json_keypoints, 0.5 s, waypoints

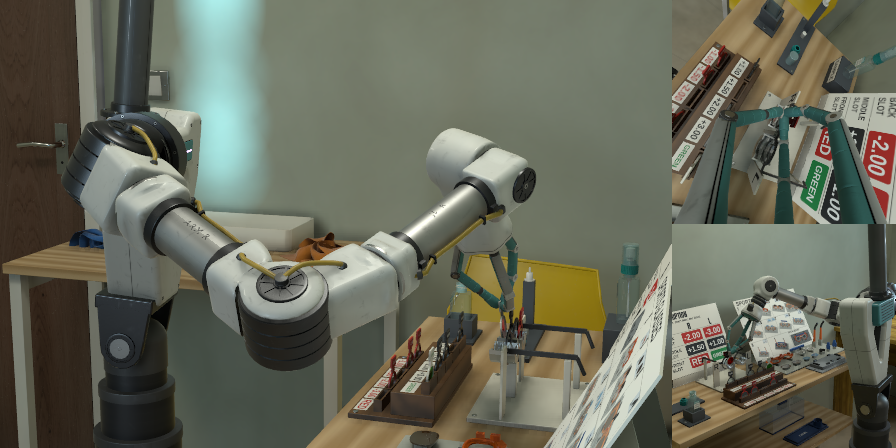R 577 12 946, 19 58 -79, 98 -16 12, 0, tips 0 -8 199, 5 3 198, -5 3 198. Camera 579 -1544 1348, -16 97 -18, 99 16 0
{"arm": {"points": [554.1, -57.3, 1041.4, 567.7, 13.5, 945.0, 587.3, 10.4, 947.5], "thumb": [0.0, -7.8, 198.8], "index": [4.8, 3.0, 198.4], "middle": [-5.0, 3.0, 198.2]}}

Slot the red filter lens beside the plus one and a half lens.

{"arm": {"points": [565.6, -58.9, 1031.6, 571.2, 13.0, 935.1, 592.0, 9.6, 936.1], "thumb": [0.0, 5.0, 193.9], "index": [-2.2, -7.9, 193.5], "middle": [3.0, -6.9, 194.2]}}
